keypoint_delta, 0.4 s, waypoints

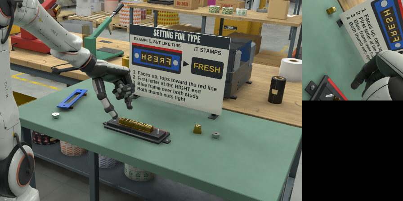R -83 480 1113, 42 88 -21, 53 -5 85, 41, tips 21 24 177, 21 110 178, 9 62 104, -14 58 93, -30 56 83. Base. Camera 553, 2 37 93, 100 -4 0

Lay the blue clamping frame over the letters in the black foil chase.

R490469497463527552481507548t500499500i500501500m500500501r500500501l500500502 B500500500
